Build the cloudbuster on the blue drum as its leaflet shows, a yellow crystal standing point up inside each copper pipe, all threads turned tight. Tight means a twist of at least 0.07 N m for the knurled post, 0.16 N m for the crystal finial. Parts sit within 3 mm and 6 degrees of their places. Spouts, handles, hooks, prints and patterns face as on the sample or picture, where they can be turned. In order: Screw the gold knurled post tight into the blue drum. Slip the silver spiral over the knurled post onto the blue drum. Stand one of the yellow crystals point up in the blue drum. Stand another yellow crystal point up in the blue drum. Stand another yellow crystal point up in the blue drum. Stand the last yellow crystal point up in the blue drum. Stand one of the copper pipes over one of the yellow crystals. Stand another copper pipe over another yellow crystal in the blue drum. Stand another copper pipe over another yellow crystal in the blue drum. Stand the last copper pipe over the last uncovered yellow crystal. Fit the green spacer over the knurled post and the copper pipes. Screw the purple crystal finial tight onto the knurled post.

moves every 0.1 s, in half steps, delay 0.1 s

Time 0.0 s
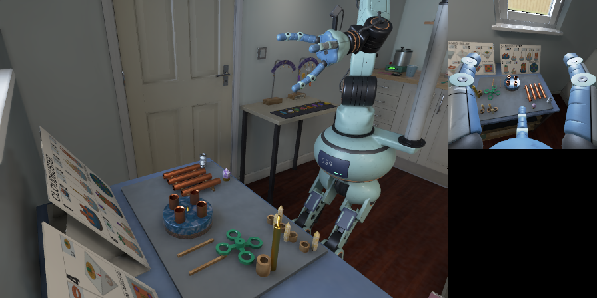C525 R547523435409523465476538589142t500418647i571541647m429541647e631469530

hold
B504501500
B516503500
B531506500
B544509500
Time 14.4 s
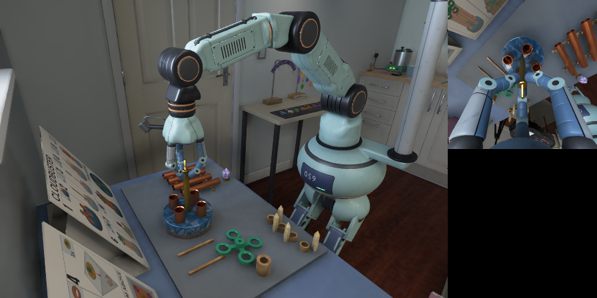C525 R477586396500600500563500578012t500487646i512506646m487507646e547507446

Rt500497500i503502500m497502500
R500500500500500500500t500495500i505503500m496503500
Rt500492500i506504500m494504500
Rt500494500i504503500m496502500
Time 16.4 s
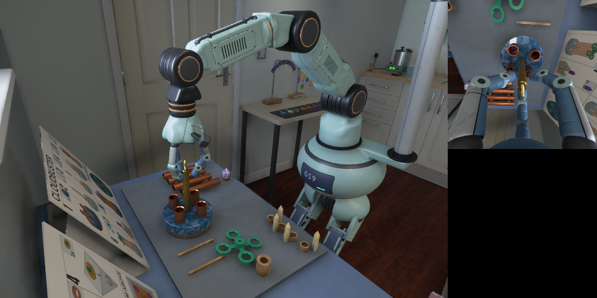C525 R477586396500600500402500478027t500478646i518511646m481511646e547506447

R500500500502392501500
R500500500501390498500
R500500500501390498500
R500500500500390500500
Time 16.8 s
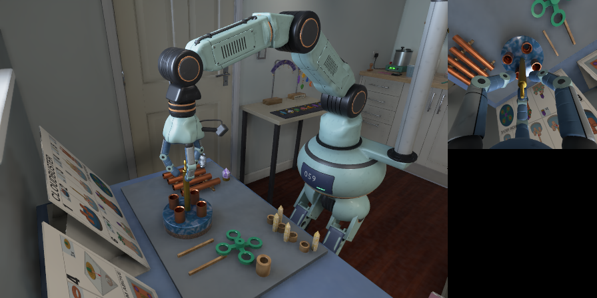C525 R477586396500600500450500414027t500478646i518511646m481511646e547506447

R500500500502388501500
R500500500502388501500
R500500500500390500500
R500500500500390500500
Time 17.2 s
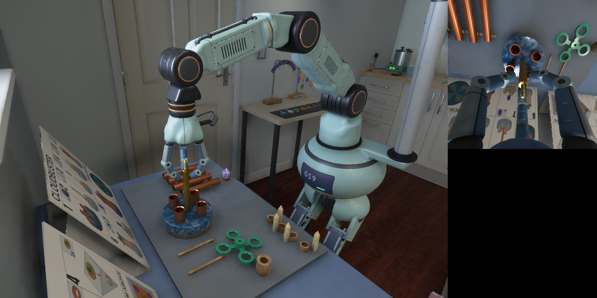C525 R477586396500600500530500405027t500478646i518511646m481511646e547506446

R500500500500390500500
R500500500502390501500
R500500500502392501500
R503500499500390500500t500504500i497498500m504498500
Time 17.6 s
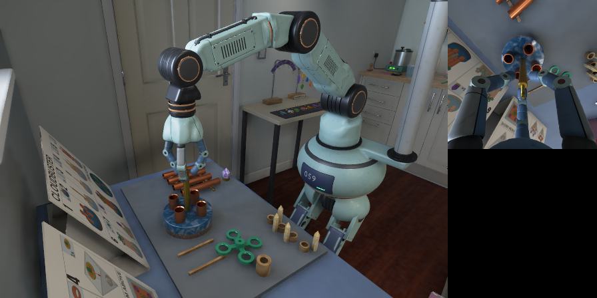C525 R477586396500600500590500457027t500478646i518511646m481511646e547506447

R502500501500388500500
R500500500500398500500t500504500i497498500m504498500
R500500500500436500500t500504500i496498500m504498500
R500500500500476500500t500504500m504498500
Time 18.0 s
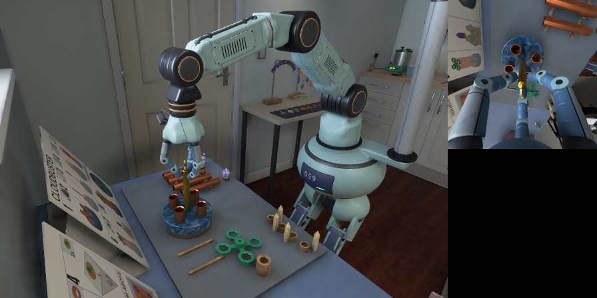C525 R478586396500600500595500532020t500482646i516509646m485509647e547506447

Rt500504500i496498500m504498500
Rt500504500i496498500m504497500
Rt500499500i496498500m501500500
Rt500502499i498499499m503498498
Rt500505498i495497497m507496496
hold
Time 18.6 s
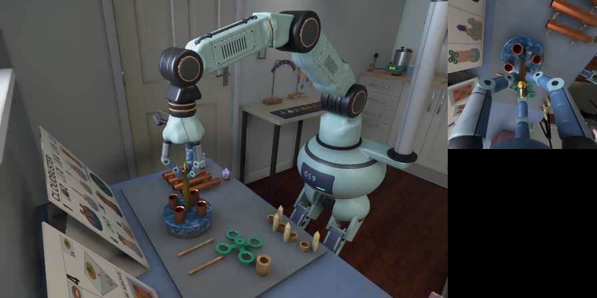C525 R478586396500600500593500536013t500485647i512507647m488507647e547506447

R500500500500508500500m506497497
R500500500500546500500t500504498
R500500500500588500500
R500500500500606500500m506496497
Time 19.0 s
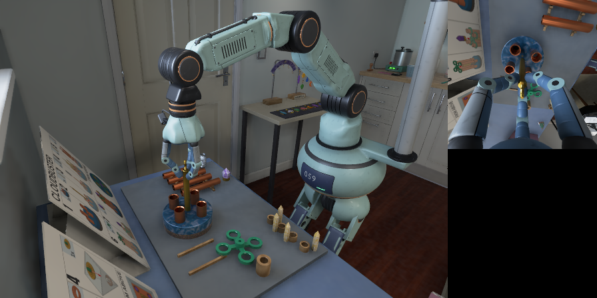C525 R478586396500600500599500513012t500486647i512507646m488507647e547506447

R500500500500610500500t500505498i494497497m506495497
R500500500500610500500t500505497m507495496
R500500500500610500500t500506497i493497496
R500500500500610500500
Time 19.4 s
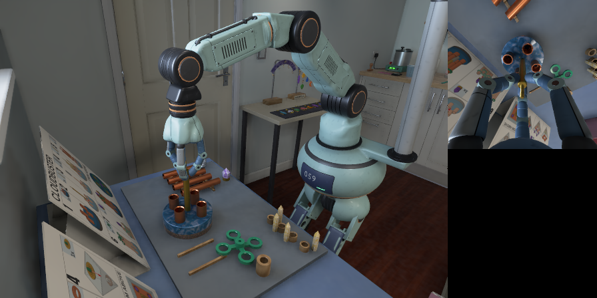C525 R478586396500600500577500436012t500486646i512507646m488507647e547506446

R500500500498610499500m507495496
R500500500498610499500
R500500500500610500500
R500500500500610500500
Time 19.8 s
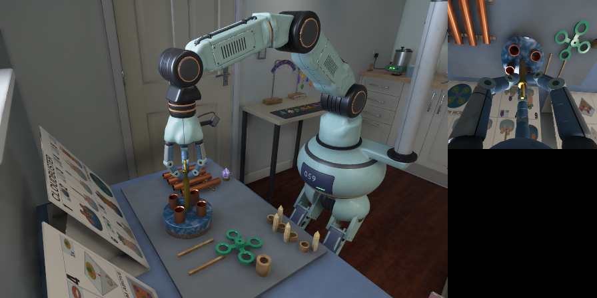C525 R478586396500600500505500400011t500486646i512507646m488507646e547506447

R500500500500610500500
R500500500500610500500
R500500500500612500500
R500500500499610502500
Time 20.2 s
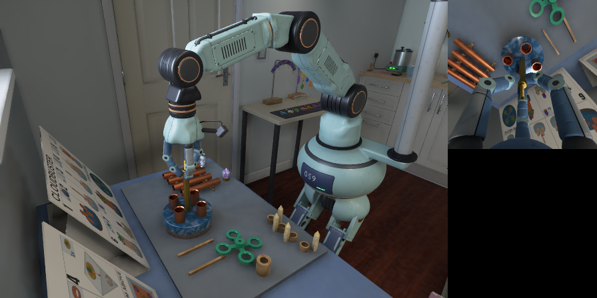C525 R478586396500600501430501429011t500486646i512507646m488507646e547506446

R500500500497610501500
R500500500498610499500
R500500500500608500500
R500500500500610500500
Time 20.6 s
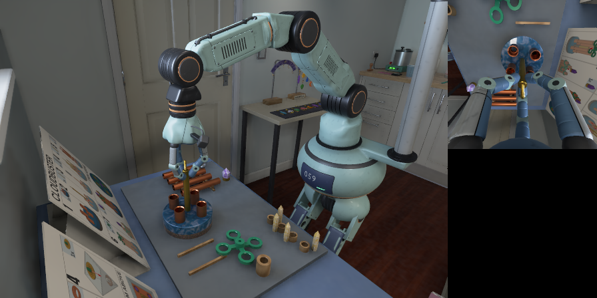C525 R478586396500600500400500503011t500486646i512507646m488507646e547506447

R500500500500612500500
R500500500500610500500
R500500500499610502500
R500500500499612502500
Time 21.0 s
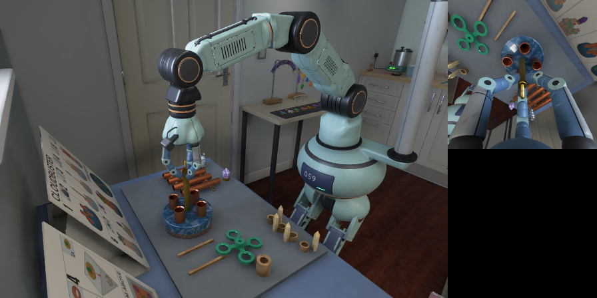C525 R478586396500600501434500575011t500486646i512507646m488507646e547507446

R500500500498612499500
R500500500498610499500
R500500500500608500500
R500500500500608500500
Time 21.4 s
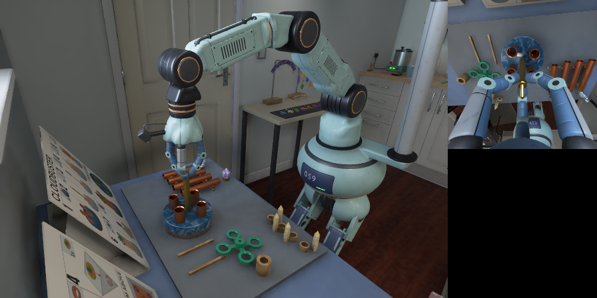C525 R478586396500600500512500599011t500486646i512507646m488507646e547506447

R500500500500604500500t500504498i495497497m505496497
R500498500500564500500t500501499i498499499m502498499
Rt500499500i501501500m499501500
R500500500500504500500t500497500i503502500m497502500
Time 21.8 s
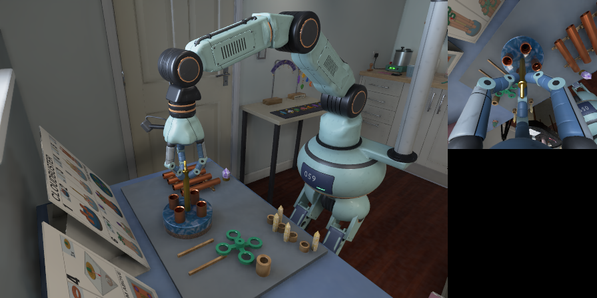C525 R478586396500600500565500576012t500486646i512507646m488507647e547506447

Rt500495500i504503500m496503500
Rt500494500i506503500m494503500
Ri504502500
hold
